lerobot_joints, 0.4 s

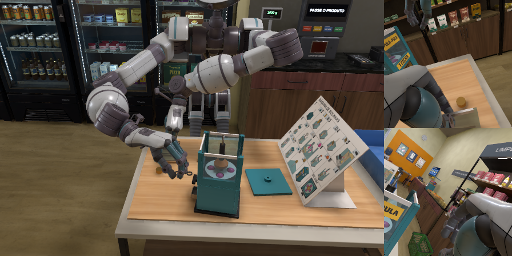R joints 94 37 -57 66 118 -48 -55, 958 -146 238, 28 48 -83, 42 72 56, 20, tips 22 38 153, 34 78 154, 9 79 154. L joints 127 7 -115 114 50 -75 135, 606 -211 105, 6 -24 -97, -98 -19 -2, 0, tips 21 -48 152, 25 -67 154, 9 -54 82. Torso joints 458. Base. Camera 1608 -92 764, -87 -1 -50, -2 100 1
{"right_j1.pos": 94.1, "right_j2.pos": 37.0, "right_j3.pos": -56.8, "right_j4.pos": 65.7, "right_j5.pos": 118.2, "right_j6.pos": -47.8, "right_j7.pos": -55.1, "right_grip.pos": 17, "right_thumb_x.pos": 21.6, "right_thumb_y.pos": 37.6, "right_thumb_z.pos": 153.3, "right_index_x.pos": 33.8, "right_index_y.pos": 77.6, "right_index_z.pos": 154.1, "right_middle_x.pos": 8.6, "right_middle_y.pos": 78.7, "right_middle_z.pos": 154.1, "left_j1.pos": 127.3, "left_j2.pos": 6.7, "left_j3.pos": -114.7, "left_j4.pos": 114.2, "left_j5.pos": 50.1, "left_j6.pos": -74.9, "left_j7.pos": 135.3, "left_grip.pos": 0, "left_thumb_x.pos": 21.3, "left_thumb_y.pos": -48.5, "left_thumb_z.pos": 152.5, "left_index_x.pos": 24.8, "left_index_y.pos": -66.9, "left_index_z.pos": 154.4, "left_middle_x.pos": 8.9, "left_middle_y.pos": -54.2, "left_middle_z.pos": 81.8, "t1.pos": 457.7, "forward.pos": 0.0, "left.pos": 0.0, "turn_left.pos": 0.0}

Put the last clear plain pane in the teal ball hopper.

{"right_j1.pos": 94.2, "right_j2.pos": 37.1, "right_j3.pos": -56.8, "right_j4.pos": 65.9, "right_j5.pos": 118.1, "right_j6.pos": -47.7, "right_j7.pos": -54.9, "right_grip.pos": 17, "right_thumb_x.pos": 21.7, "right_thumb_y.pos": 37.6, "right_thumb_z.pos": 153.3, "right_index_x.pos": 33.8, "right_index_y.pos": 77.6, "right_index_z.pos": 154.1, "right_middle_x.pos": 8.6, "right_middle_y.pos": 79.1, "right_middle_z.pos": 154.2, "left_j1.pos": 129.6, "left_j2.pos": 8.0, "left_j3.pos": -113.4, "left_j4.pos": 115.3, "left_j5.pos": 51.8, "left_j6.pos": -73.5, "left_j7.pos": 132.3, "left_grip.pos": 0, "left_thumb_x.pos": 23.2, "left_thumb_y.pos": -60.7, "left_thumb_z.pos": 148.5, "left_index_x.pos": 26.6, "left_index_y.pos": -54.4, "left_index_z.pos": 149.4, "left_middle_x.pos": 8.9, "left_middle_y.pos": -56.3, "left_middle_z.pos": 78.9, "t1.pos": 457.0, "forward.pos": 0.0, "left.pos": 0.0, "turn_left.pos": 0.0}
